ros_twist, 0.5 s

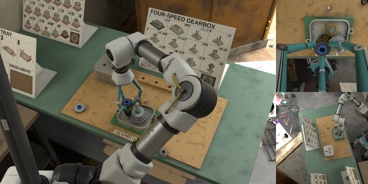R 522 -237 132, 0 -1 -100, -82 -58 1, 37, tips 0 -24 199, 21 13 199, -22 14 199. Base. Camera -278 -378 1157, 64 7 -77, 3 -100 -7

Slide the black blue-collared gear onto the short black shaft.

twist: {linear: {x: 0.000, y: -0.001, z: -0.031}, angular: {x: 0.00, y: 0.00, z: 0.00}}
gripper: {position: 0.023}
thumb: {thumb_x: 0.000, thumb_y: 0.000, thumb_z: 0.000}
index: {index_x: 0.000, index_y: 0.000, index_z: 0.000}
middle: {middle_x: 0.000, middle_y: 0.000, middle_z: 0.000}
cmd_vel: {linear: {x: 0.000, y: 0.000}, angular: {z: 0.000}}
